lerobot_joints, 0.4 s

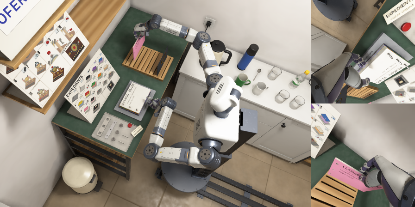R joints 71 74 -62 71 77 -60 8, 597 -607 244, 1 -1 -100, 98 -21 1, 0, tips 14 40 124, 24 53 125, 6 53 125, -10 43 56, -22 42 51. L joints 53 -2 -89 101 23 -80 -109, 433 -204 101, 80 -52 -31, 32 -6 94, 45, tips 15 -20 125, 24 -81 126, 7 -78 126, -10 -40 66, -22 -39 59. Torso joints 778. Camera 398 645 1703, -1 -46 -89, -98 -17 10
{"right_j1.pos": 70.8, "right_j2.pos": 74.4, "right_j3.pos": -61.9, "right_j4.pos": 70.6, "right_j5.pos": 76.9, "right_j6.pos": -60.1, "right_j7.pos": 7.8, "right_grip.pos": 0, "right_thumb_x.pos": 14.4, "right_thumb_y.pos": 39.6, "right_thumb_z.pos": 123.7, "right_index_x.pos": 24.2, "right_index_y.pos": 52.5, "right_index_z.pos": 125.3, "right_middle_x.pos": 5.8, "right_middle_y.pos": 53.3, "right_middle_z.pos": 124.7, "right_ring_x.pos": -10.4, "right_ring_y.pos": 42.9, "right_ring_z.pos": 55.6, "right_little_x.pos": -21.9, "right_little_y.pos": 41.6, "right_little_z.pos": 50.6, "left_j1.pos": 52.8, "left_j2.pos": -1.8, "left_j3.pos": -88.5, "left_j4.pos": 101.2, "left_j5.pos": 23.2, "left_j6.pos": -80.4, "left_j7.pos": -108.7, "left_grip.pos": 47, "left_thumb_x.pos": 15.1, "left_thumb_y.pos": -19.8, "left_thumb_z.pos": 124.5, "left_index_x.pos": 24.1, "left_index_y.pos": -80.8, "left_index_z.pos": 125.7, "left_middle_x.pos": 6.7, "left_middle_y.pos": -78.3, "left_middle_z.pos": 126.4, "left_ring_x.pos": -9.8, "left_ring_y.pos": -40.3, "left_ring_z.pos": 65.7, "left_little_x.pos": -21.6, "left_little_y.pos": -38.8, "left_little_z.pos": 59.4, "t1.pos": 777.9}

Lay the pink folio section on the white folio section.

{"right_j1.pos": 81.2, "right_j2.pos": 71.9, "right_j3.pos": -61.9, "right_j4.pos": 75.7, "right_j5.pos": 75.2, "right_j6.pos": -80.4, "right_j7.pos": 17.0, "right_grip.pos": 0, "right_thumb_x.pos": 21.8, "right_thumb_y.pos": 79.9, "right_thumb_z.pos": 99.0, "right_index_x.pos": 17.9, "right_index_y.pos": 31.3, "right_index_z.pos": 114.4, "right_middle_x.pos": 4.1, "right_middle_y.pos": 33.7, "right_middle_z.pos": 112.4, "right_ring_x.pos": -10.8, "right_ring_y.pos": 43.5, "right_ring_z.pos": 55.4, "right_little_x.pos": -21.5, "right_little_y.pos": 41.6, "right_little_z.pos": 50.6, "left_j1.pos": 53.4, "left_j2.pos": 10.6, "left_j3.pos": -94.1, "left_j4.pos": 122.3, "left_j5.pos": 9.3, "left_j6.pos": -78.3, "left_j7.pos": -108.6, "left_grip.pos": 40, "left_thumb_x.pos": 14.9, "left_thumb_y.pos": -19.3, "left_thumb_z.pos": 124.6, "left_index_x.pos": 23.5, "left_index_y.pos": -73.4, "left_index_z.pos": 125.7, "left_middle_x.pos": 6.8, "left_middle_y.pos": -74.0, "left_middle_z.pos": 126.0, "left_ring_x.pos": -9.9, "left_ring_y.pos": -40.1, "left_ring_z.pos": 66.2, "left_little_x.pos": -21.4, "left_little_y.pos": -38.8, "left_little_z.pos": 59.5, "t1.pos": 778.2}
